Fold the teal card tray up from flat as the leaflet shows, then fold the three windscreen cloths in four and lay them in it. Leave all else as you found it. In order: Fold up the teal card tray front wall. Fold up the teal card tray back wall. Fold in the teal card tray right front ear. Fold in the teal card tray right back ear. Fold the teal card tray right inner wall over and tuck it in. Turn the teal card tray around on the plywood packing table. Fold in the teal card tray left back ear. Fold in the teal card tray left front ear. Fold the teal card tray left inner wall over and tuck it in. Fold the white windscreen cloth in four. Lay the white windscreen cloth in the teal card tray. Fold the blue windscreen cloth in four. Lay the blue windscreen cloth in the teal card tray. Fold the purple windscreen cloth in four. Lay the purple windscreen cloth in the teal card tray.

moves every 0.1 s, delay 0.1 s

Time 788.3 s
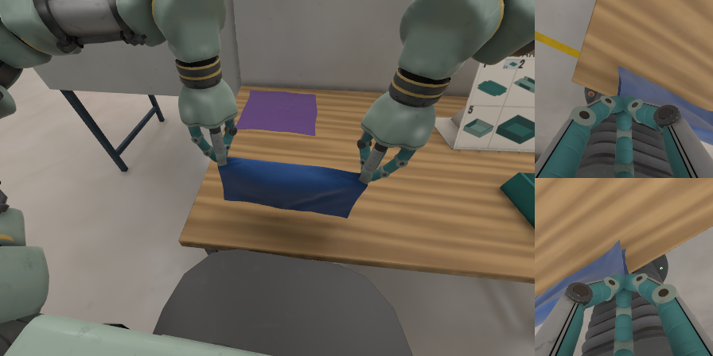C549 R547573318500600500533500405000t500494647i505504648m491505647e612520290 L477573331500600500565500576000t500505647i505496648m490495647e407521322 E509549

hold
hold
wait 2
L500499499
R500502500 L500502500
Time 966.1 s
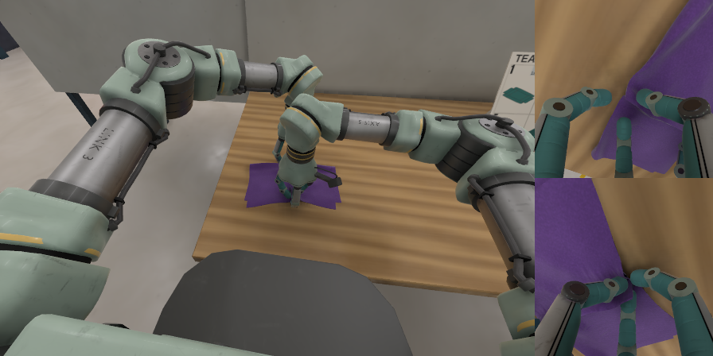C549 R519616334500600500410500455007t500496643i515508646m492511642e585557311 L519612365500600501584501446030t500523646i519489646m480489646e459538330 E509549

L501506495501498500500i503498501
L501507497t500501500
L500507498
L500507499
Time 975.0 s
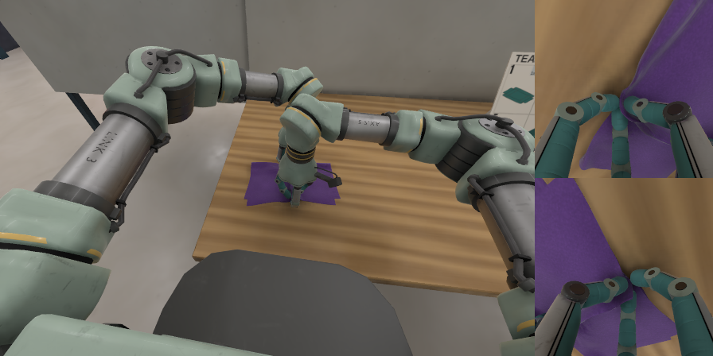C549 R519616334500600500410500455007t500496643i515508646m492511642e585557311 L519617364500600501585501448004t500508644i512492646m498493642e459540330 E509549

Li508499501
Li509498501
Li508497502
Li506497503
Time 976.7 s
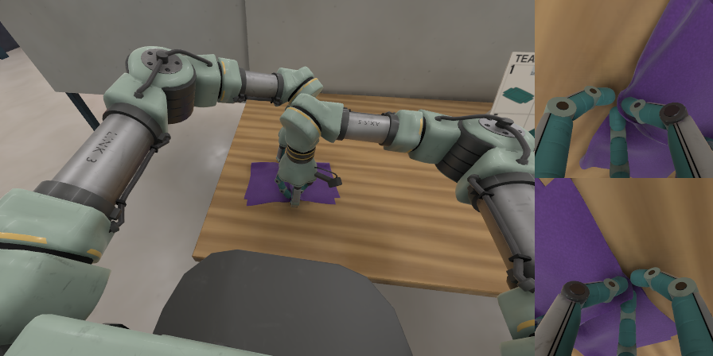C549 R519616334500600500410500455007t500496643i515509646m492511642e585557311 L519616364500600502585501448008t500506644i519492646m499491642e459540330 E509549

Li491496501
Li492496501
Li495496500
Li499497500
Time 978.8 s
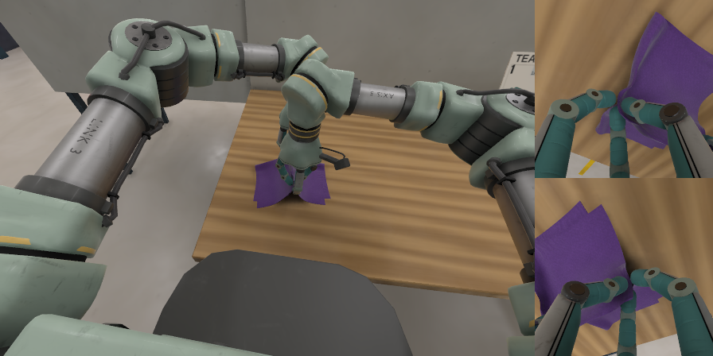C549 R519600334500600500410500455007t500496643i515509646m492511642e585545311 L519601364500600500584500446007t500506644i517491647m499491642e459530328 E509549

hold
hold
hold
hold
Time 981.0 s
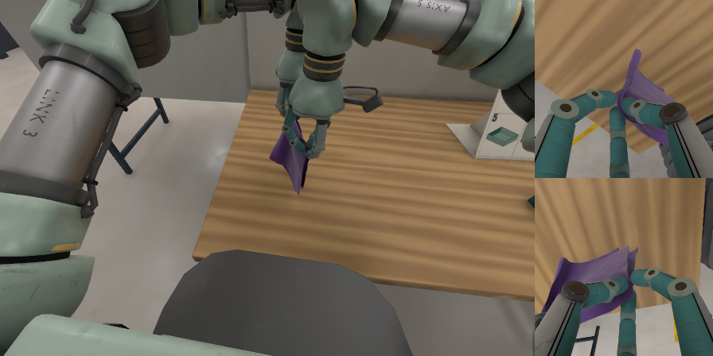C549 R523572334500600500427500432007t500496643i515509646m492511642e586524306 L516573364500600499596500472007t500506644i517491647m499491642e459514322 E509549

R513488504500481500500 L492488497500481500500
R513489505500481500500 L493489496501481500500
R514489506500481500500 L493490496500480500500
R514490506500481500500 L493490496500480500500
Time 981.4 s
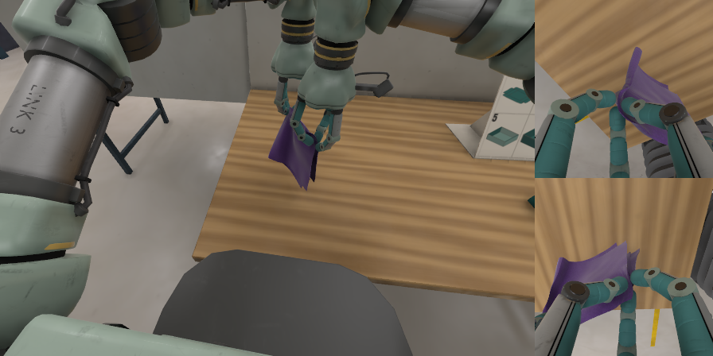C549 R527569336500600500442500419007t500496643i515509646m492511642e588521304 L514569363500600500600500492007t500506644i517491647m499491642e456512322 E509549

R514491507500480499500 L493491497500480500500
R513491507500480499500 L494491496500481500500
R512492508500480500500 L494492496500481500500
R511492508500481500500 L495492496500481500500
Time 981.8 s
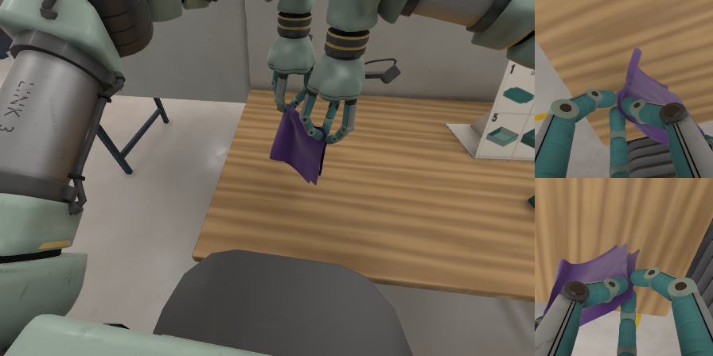C549 R531567339500600500460500408007t500496643i515509646m492511642e590518302 L512567362500600500599500513007t500506644i517491647m499491642e455510321 E509549

R511493509501481500500 L495493496500481500500
R510493509501481500500 L496493496500481500500
R508493509500481500500 L496494496500481500500
R507493510500481500500 L497493496500480500500
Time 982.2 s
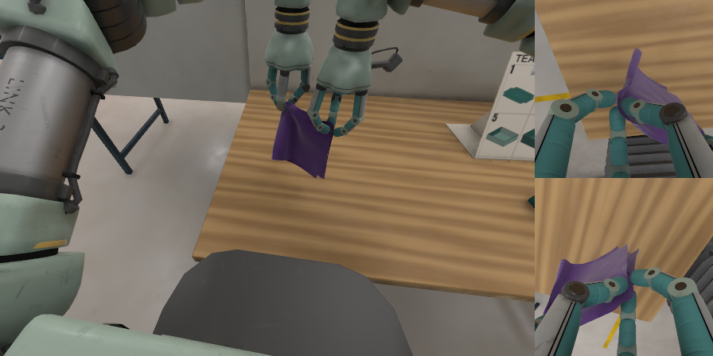C549 R534565342500600500479500402007t500496643i515509646m492511642e591516301 L511565361500600500595500532007t500506644i517491647m499491642e453509321 E509549

R507493510500481500500 L497494496500480500500
R507493511500481500500 L497493496500480501500
R507494512500480500500 L497494496500481501500
R506494513500480500500 L498494496500481501500
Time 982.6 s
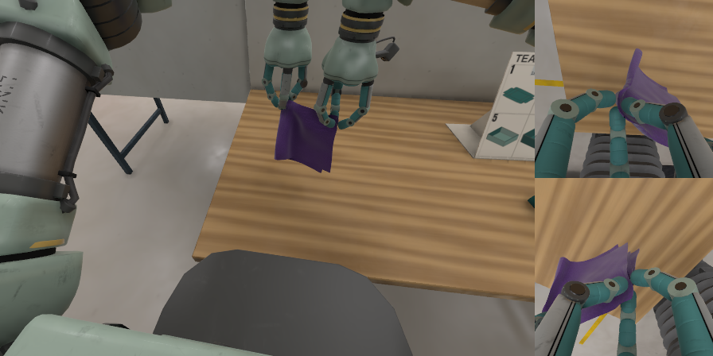C549 R536564345500600500498500400007t500496643i515509646m492511642e590514301 L511564361500600500586500551007t500506644i517491647m499491642e453508320 E509549

R506495514500480500500 L498495496500481500500
R506495515501481500500 L498495496500481500500
R506495515501481500500 L498495496500481500500
R505495516501481500500 L498495495500481500500
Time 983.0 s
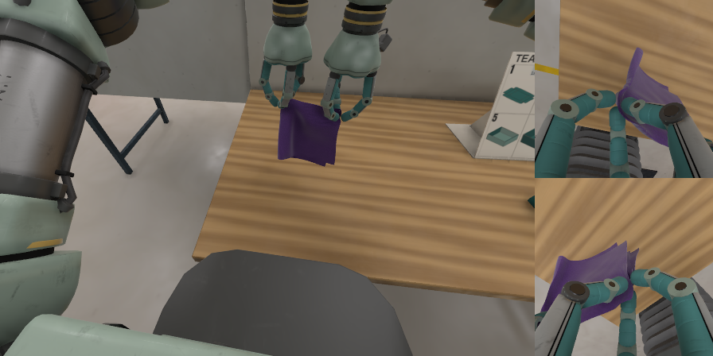C549 R538562350500600500519500402007t500496643i515509646m492511642e588513301 L510562360500600499574501567007t500506644i517491647m499491642e452507319 E509549

R505495516500481499500 L499496495501481500500
R504496515500482499500 L499496495501482500500
R503497512500485499500 L499497497501485500500
R502498509501489500500 L499497497500489500500
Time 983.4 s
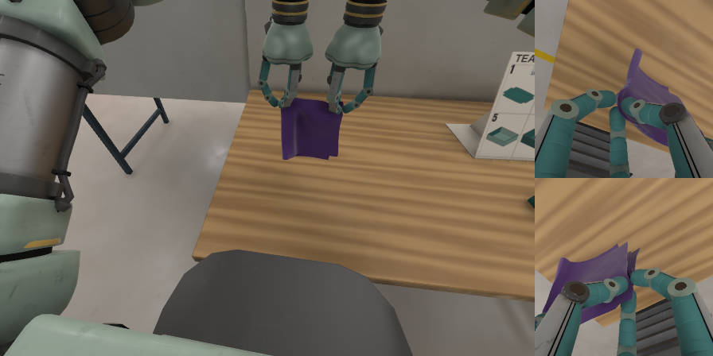C549 R540561355500600500537500407007t500496643i515509646m492511642e584512302 L510562359500600500561500580007t500506644i517491647m499491642e451506319 E509549

R501498505 L499498498
hold
R500499500500499500500
R500499499
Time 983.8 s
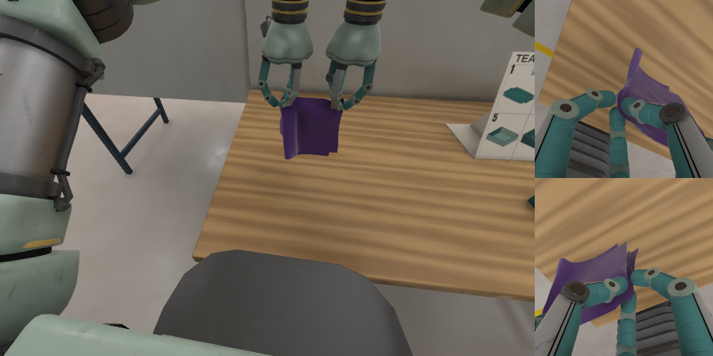C549 R540561357500600500542500409007t500496643i515509646m492511642e584512302 L510561359500600500556500583007t500506644i517491647m499491642e451506319 E509549

hold
hold
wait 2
B500499500
B500496500
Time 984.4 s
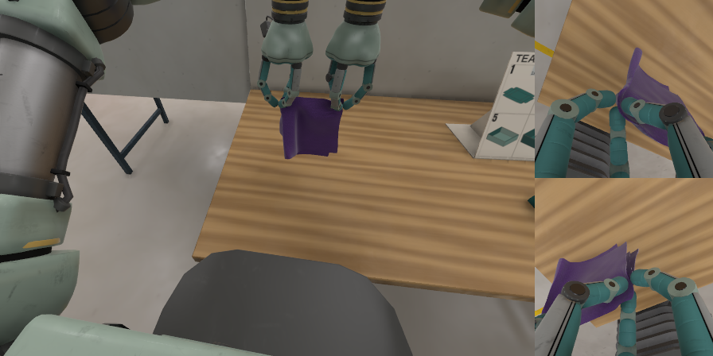C549 R540561357500600500542500409007t500496643i515509646m492511642e584512302 L510561359500600500556500583007t500506644i517491647m499491642e451506319 E509549

B500490500
B499483500
B499476500
B499470500
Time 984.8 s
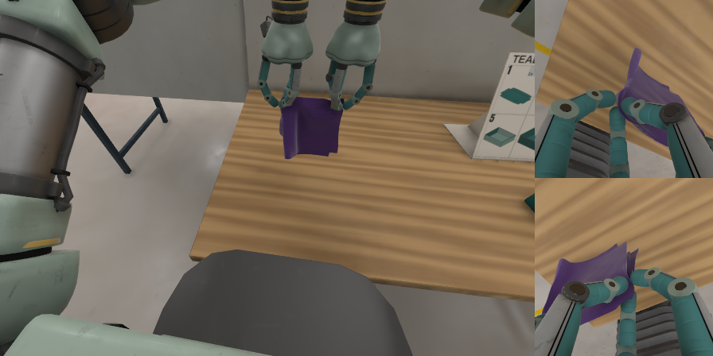C549 R538563353501600500541500409007t500496643i515509646m492511642e583514297 L508563356500600500557500582007t500506644i517491647m499491642e451508317 E509549

B499464500
B498458500
B498452501
B498447501
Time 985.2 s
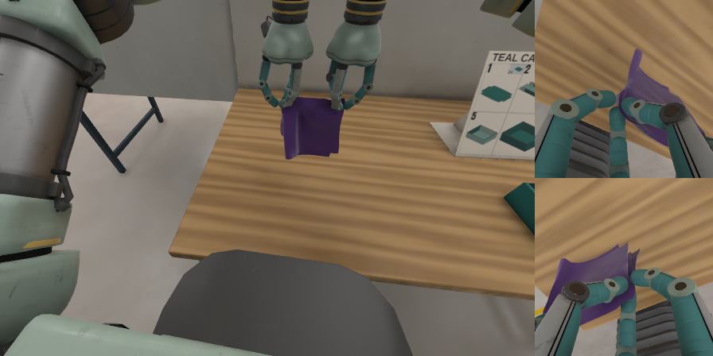C549 R542564356500600500541500409007t500496643i515509646m492511642e588514300 L512564359500600500557500582007t500506644i517491647m499491642e456509319 E509549

B498442500
B497438500
B497434500
B497431500
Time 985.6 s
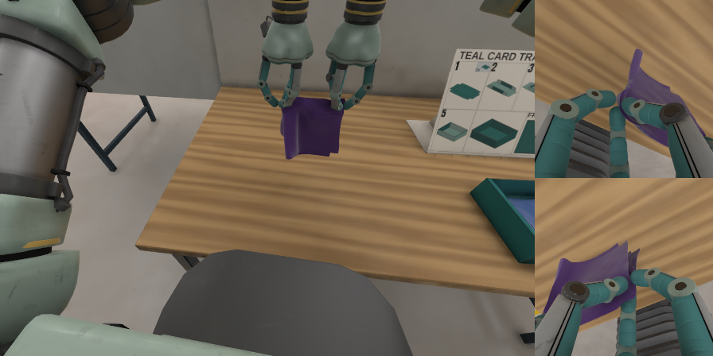C548 R544560359500600500543500410007t500496643i515509646m492511642e592510304 L514560361500600500556500583007t500506644i517491647m499491642e460505320 E509549

B497427500
B497425501
B497423501
B497422500
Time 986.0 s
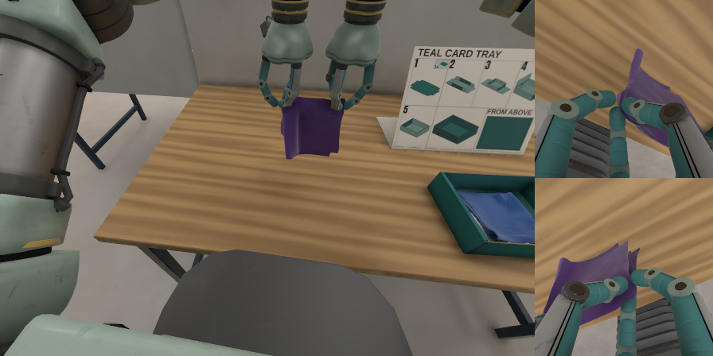C549 R547559357500600500541500409007t500496643i515509646m492511642e594510301 L517560359500600500557500582007t500506644i517491647m499491642e462505319 E509549

B496420500
B496420500
B497421501
B497422500
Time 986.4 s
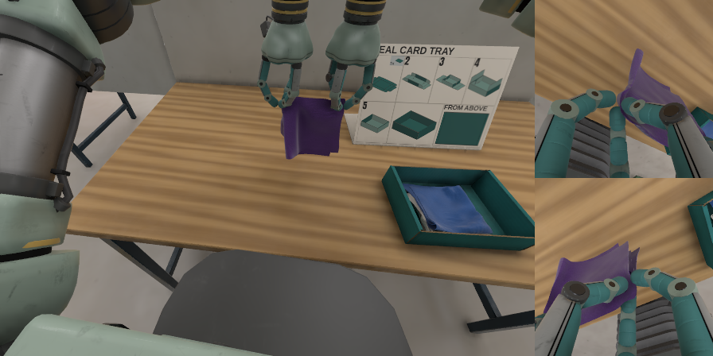C548 R545559356500600500541500409007t500496643i515509646m492511642e592510300 L515559358500600500557500582007t500506644i517491647m499491642e460504318 E509549

B497424500
B497426500
B497429501
B497431501
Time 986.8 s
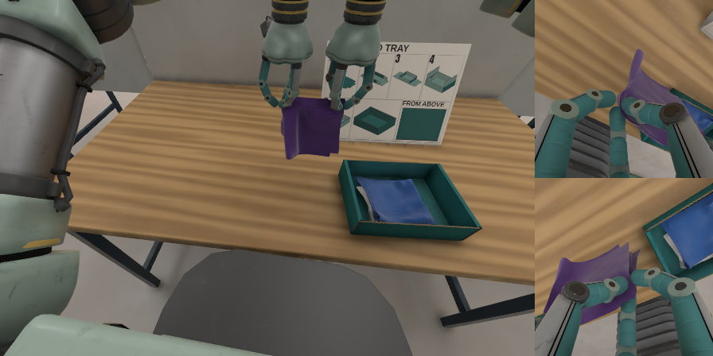C549 R546560360500600500542500409007t500496643i515509646m492511642e593511304 L516560362500600500556500583007t500506644i517491647m499491642e461505321 E509549

B497435500
B498439500
B498444500
B498449501
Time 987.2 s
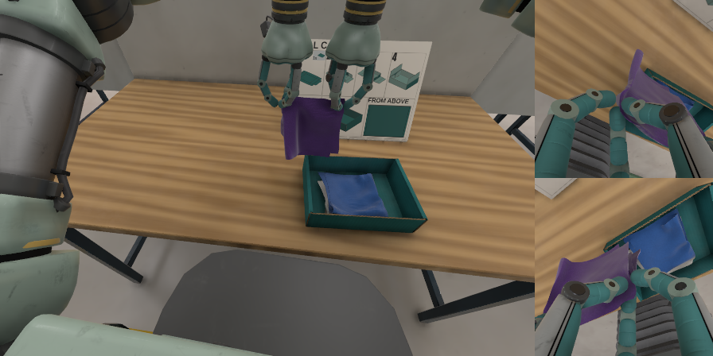C549 R548561360500600500541500409007t500496643i515509646m492511642e593512305 L518561363500600500557500582007t500506644i517491647m499491642e461506324 E509549

B498455500
B498461500
B499466500
B499472500
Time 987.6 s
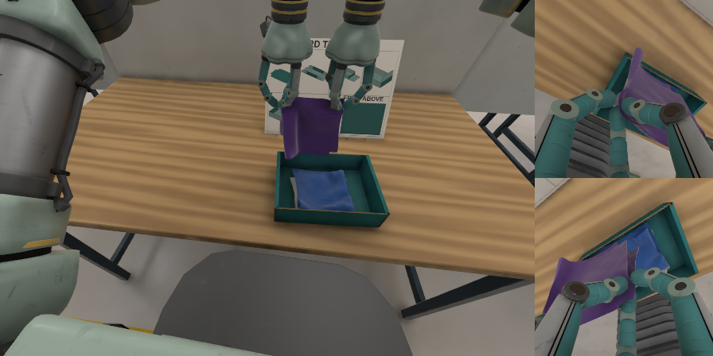C549 R542561357500600500542500409007t500496643i515509646m492511642e587511302 L512561359500600500556500583007t500506644i517491647m499491642e455506319 E509549

B499479500
B499486500
B500493500
hold
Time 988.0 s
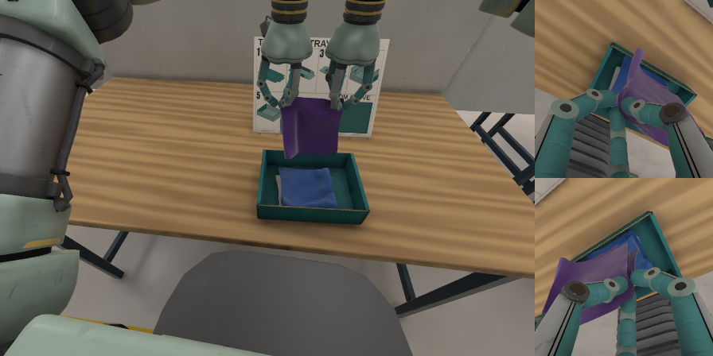C549 R541560355500600500543500410007t500496643i515509646m492511642e585511300 L511560356499600500555500583007t500506644i517491647m499491642e452505316 E509549

hold
hold
hold
hold
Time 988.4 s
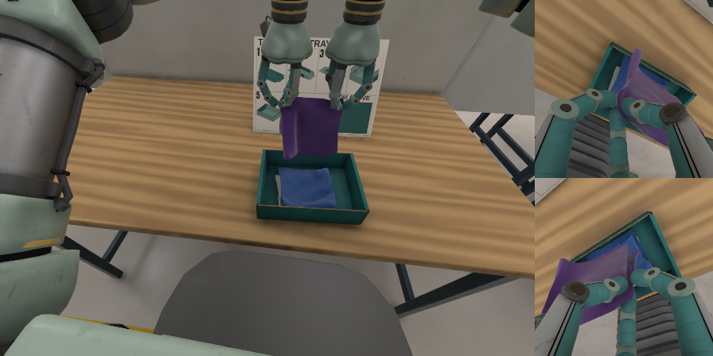C549 R540560355500600500543500410007t500496643i515509646m492511642e585511300 L510560357500600500555500583007t500506644i517491647m499491642e453505316 E509549

hold
hold
hold
hold
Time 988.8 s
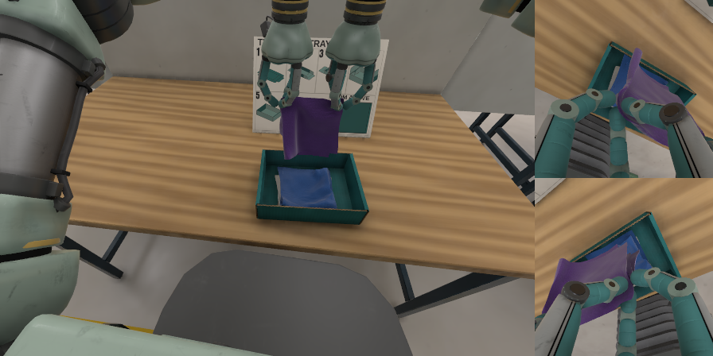C549 R540560355500600500543500410007t500496643i515509646m492511642e585511300 L510560357500600500555500583007t500506644i517491647m499491642e452505316 E509549

hold
hold
hold
hold
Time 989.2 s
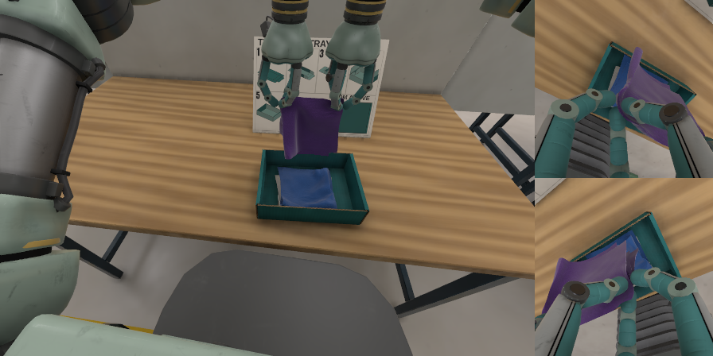C549 R541560355500600500543500410007t500496643i515509646m492511642e585511300 L511560357500600500555500583007t500506644i517491647m499491642e452505316 E509549

hold
hold
hold
hold
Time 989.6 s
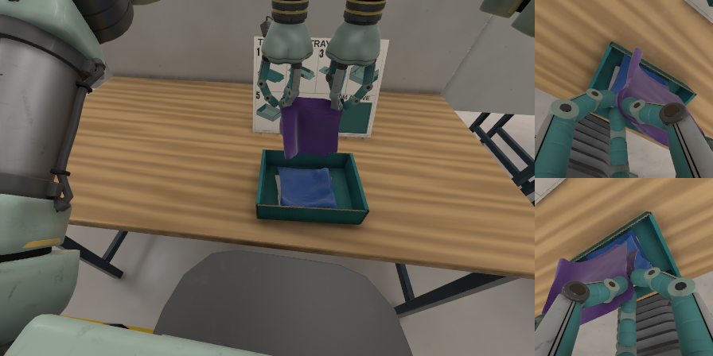C549 R541560355500600500543500410007t500496643i515509646m492511642e585511300 L510560357500600500555500583007t500506644i517491647m499491642e452505316 E509549

hold
hold
hold
hold
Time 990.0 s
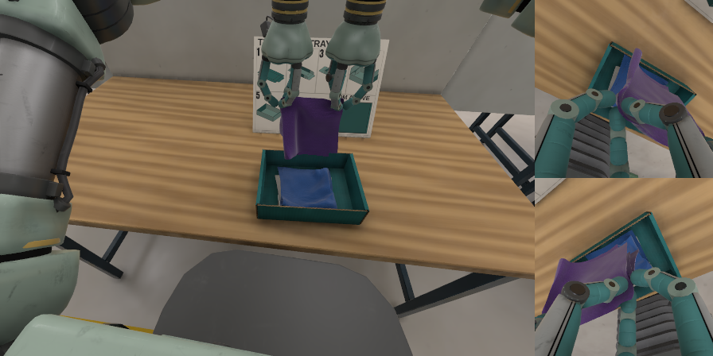C549 R541560355500600500543500410007t500496643i515509646m492511642e585511300 L510560357500600500555500583007t500506644i517491647m499491642e452505316 E509549

hold
hold
hold
hold
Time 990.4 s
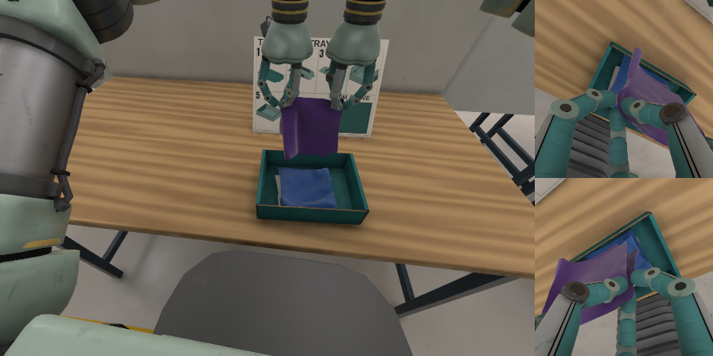C549 R541560355500600500543500410007t500496643i515509646m492511642e585511300 L510560357500600500555500583007t500506644i517491647m499491642e452505316 E509549

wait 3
R500499494 L500499494
R500498488 L500498488
R501498477499500500500 L501498477499500500500
R502498468 L501497468
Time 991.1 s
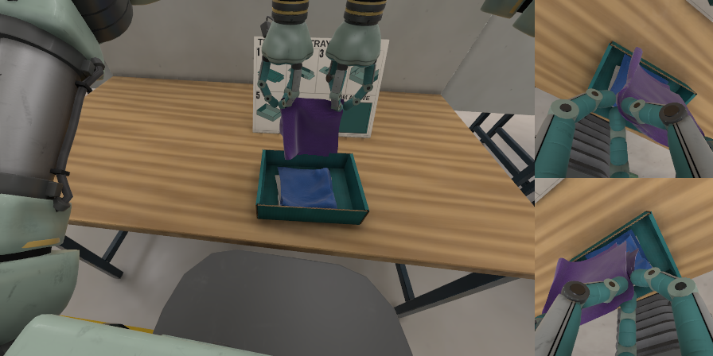C549 R541560353500600500543500410007t500496643i515509646m492511642e587511300 L511560355500600500555500583007t500506644i517491647m499491642e451505316 E509549

R502498460498500500500 L501498460498500500500
R502498456498500500500 L501498456498500500500
R501498455497500500500 L501498455497500500500
R501498455 L501498455
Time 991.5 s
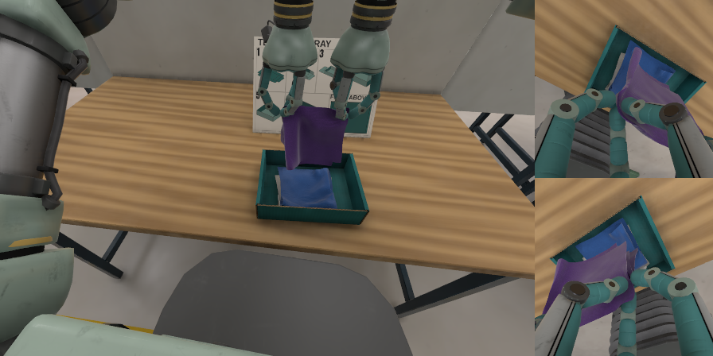C549 R541560342500600499543499410007t500496643i515509646m492511642e594510296 L511560344500600498555502583007t500506644i517491647m499491642e447503315 E509549

R501498456497500500500 L501498455497500500500
R501499456497500500500 L500498456497500501500
R500499457 L499499457
R499499458497500500500 L499499458497500501500
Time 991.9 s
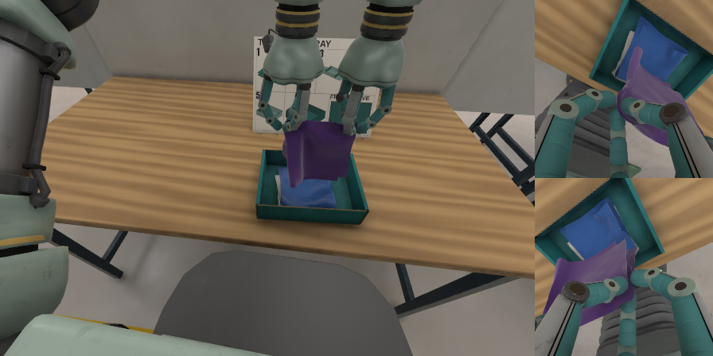C549 R542560329500600496543496410007t500496643i515509646m492511642e600510292 L512560331499600495555504583007t500506644i517491647m499491642e444501314 E509549

R499499458 L498499458497500500500
R498499458497500501500 L498499458497500500500
R498500457497499501500 L497500457497499500500
R497502456496499501500 L497502457497499500500
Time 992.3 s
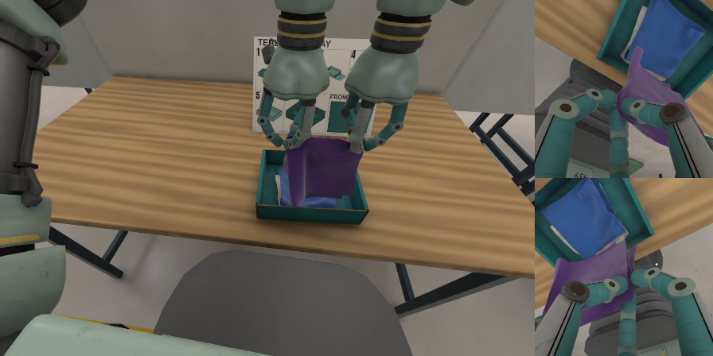C549 R542560317500600494543495410007t500496643i515509646m492511642e605510290 L512560319499600493555506583007t500506644i517491647m499491642e443501313 E509549

R497504456496499500500 L496503456496500500500
R496505457496500500500 L496505457496500500500
R497507461496500500500 L496507461496500500500
R497508465496500500500 L496508465496500500500
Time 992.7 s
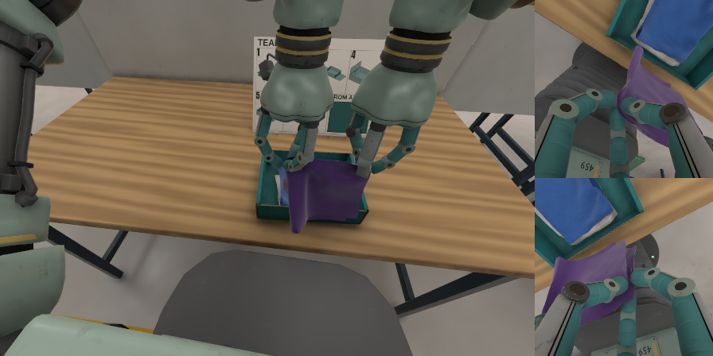C549 R541561304499600490544491410007t500496643i515509646m492511642e608512289 L511561306499599490555509583007t500506644i517491647m499491642e442501314 E509549

R498510473496500500500 L497510473497500500500
R498513480 L498513480497500500500
R498519487497500500500 L498519486497500500500
R499525490497500500500 L499525490497500500500
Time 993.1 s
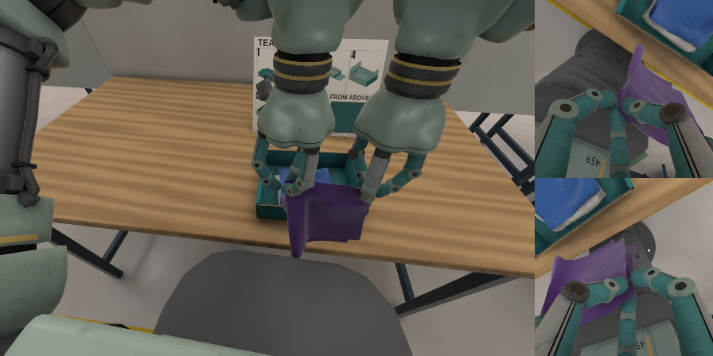C549 R541565296499599487544488411007t500496643i515509646m492511642e609515290 L511564298499599486555512583007t500506644i517491647m499491642e442504316 E509549

R499528494497500500500 L499528494497500500500
R499528497 L499528497
R500524504 L500524504
R500520512501500500500 L500521512500500500500
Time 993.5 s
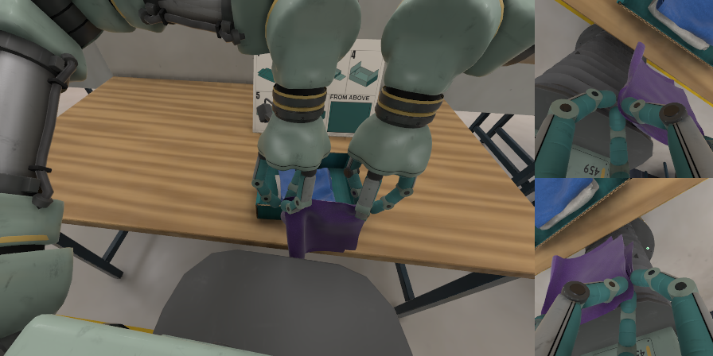C549 R541573295500599484543486411007t500496643i515509646m492511642e609521292 L511573296499599483555514582007t500506644i517491647m499491642e443510319 E509549

R501517522 L501517522502500500500
R502514530503500500500 L501514530
R502512534503500500500 L501511534504500500500
R502509535505500500500 L501509535504500500500
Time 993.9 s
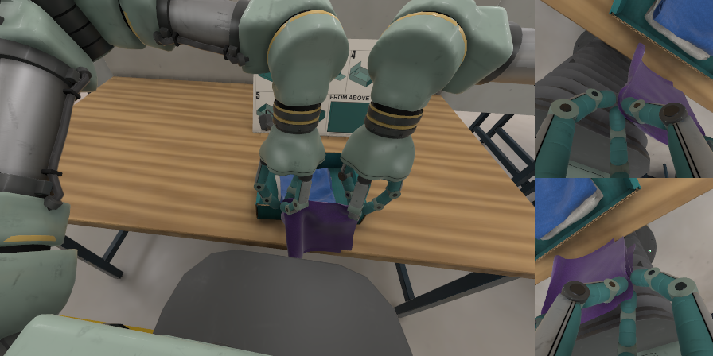C549 R541578301499599485544487411007t500496643i515509646m492511642e609524294 L511578303499599484555514582007t500506644i517491647m499491642e442513320 E509549

R502507535506500499500 L501507535506500500500
R502505534506500499500 L502506535506500500500
R502504535506500499500 L502505535507500499500
R502504535506500500500 L502504535507500499500
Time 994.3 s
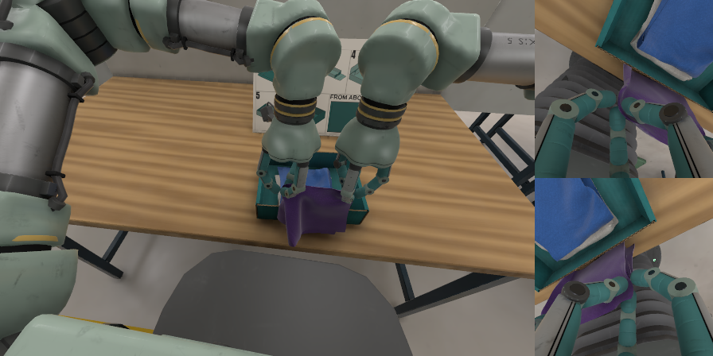C549 R542581312500599490543491410007t500496643i515509646m492511642e607524295 L512581314499599489555509583007t500506644i517491647m499491642e443513320 E509549

R502505535506500500500 L502505535506500499500
R502506534506500500500 L501506534506500500500
R502507533506500499500 L502508533505500500500
R502509531 L502509531504500500500
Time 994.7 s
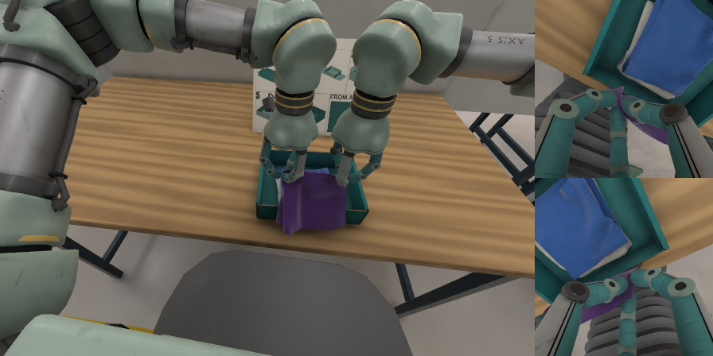C549 R542583323500600496543496410007t500496643i515509646m492511642e606525296 L512583325499600496555504583007t500506644i517491647m499491642e443514321 E509549

R502510529504500499500 L501510529503500500500
R502511527 L501511527
R502512525501500500500 L501512525
R501512523499500500500 L501513523500500500500
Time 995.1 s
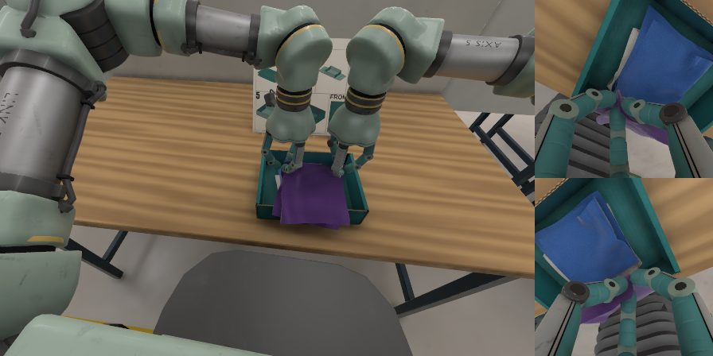C549 R543586332500600499543499410007t500496643i515509646m492511642e603526298 L513586334499600498555502583007t500506644i517491647m499491642e445516322 E509549

R501513521 L501513521499500500500
R501513520498500500500 L501513520498500500500
R501513518 L500513518
R501513517498500500500 L500513517498500500500
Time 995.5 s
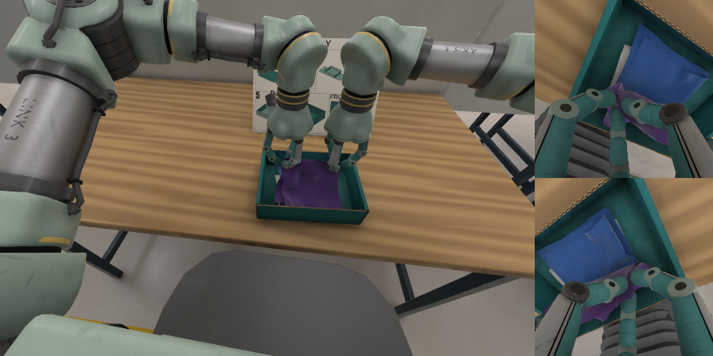C549 R543591339500600497543497410007t500496643i515509646m492511642e600529301 L513590340499600497555503583007t500506644i517491647m499491642e447520323 E509549

R501513516 L500513516
R501513515499500500500 L500513515
R501513514 L500514514499500500500
R501513514 L500514514
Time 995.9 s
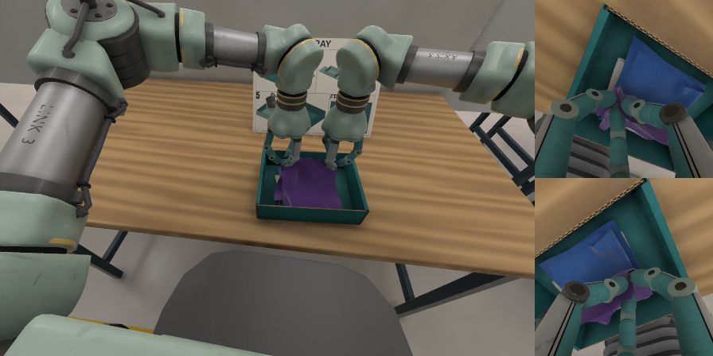C549 R543595344500600495543496410007t500496643i515509646m492511642e598532303 L513595345499600495555504583007t500506644i517491647m499491642e449524325 E509549

R501513513500500500500 L501513513
R501512512 L500512512
R500510509 L500510509
R500507507 L500507507
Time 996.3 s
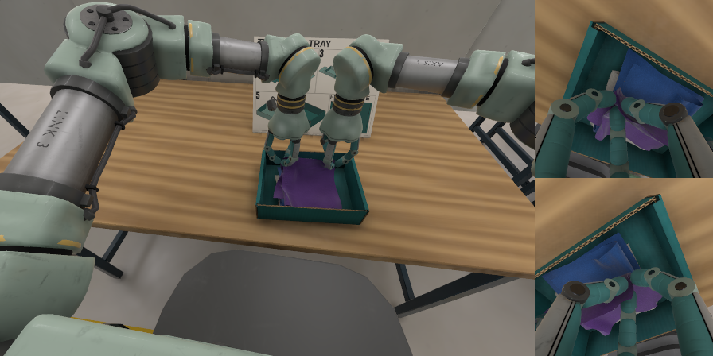C549 R544599348500600495543496410007t500496643i515509646m492511642e596534304 L514599350499600494555505583007t500506644i517491647m499491642e450527325 E509549

hold
R500501501
hold
hold
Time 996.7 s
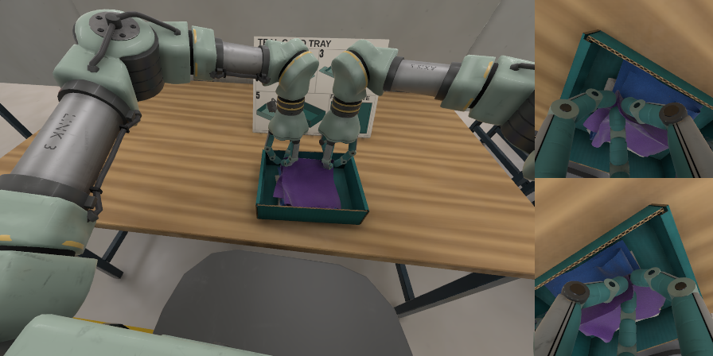C549 R544601349500600495543496410007t500496643i515509646m492511642e595535304 L514601351499600495555505583007t500506644i517491647m499491642e451528326 E509549

L499498499499500500500
L499498500497500500500
L500497502493500500500
L500496504490500501500
L501495506488500501500
